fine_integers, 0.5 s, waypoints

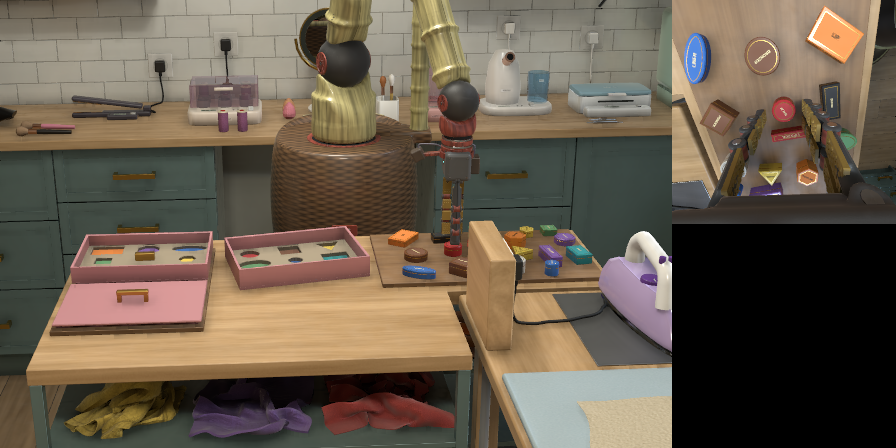R 476 230 64, -1 -1 -100, -100 0 1, 52. Camera 2557 -10 829, -94 0 -34, 0 100 -1
47611,23015,6425,22102,-22174,-37,5236

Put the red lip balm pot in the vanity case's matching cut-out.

47596,23070,4375,22119,-22194,47,3237
